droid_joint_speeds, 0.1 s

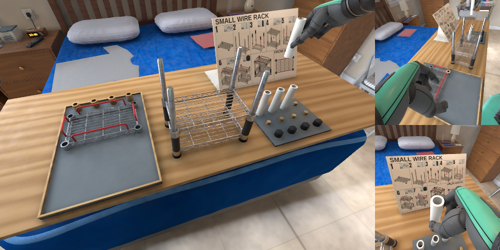R joints 76 31 -28 64 53 -77 32, 714 -254 464, 9 47 -88, 98 -21 -1, 10, tips 15 29 124, 15 64 126, 7 44 65, -10 42 57, -22 41 52. L joints 14 69 35 94 108 -104 -5, 383 434 499, -20 -43 -88, -91 42 0, 27, tips 15 -17 124, 15 -76 125, 7 -44 74, -10 -40 66, -21 -40 59. Torso joints 231. Base. Head 6 39. Camera 145 9 682, 68 8 -73, 10 -100 -1

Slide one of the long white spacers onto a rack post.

[0.04, -0.17, -0.02, 0.46, -0.10, -0.23, 0.56, 1.00, 0.000, 0.000, 0.000, 0.000, 0.000, 0.000, 0.000, 0.000, 0.000, 0.000, 0.000, 0.000, 0.000, 0.000, 0.000, 0.00, 0.00, -0.01, -0.01, 0.00, 0.00, -0.01, 0.71, 0.000, 0.000, 0.000, 0.000, 0.000, 0.000, 0.000, 0.000, 0.000, 0.000, 0.000, 0.000, 0.000, 0.000, 0.000, 0.000, 0.000, 0.000, 0.00, 0.00, 0.00]
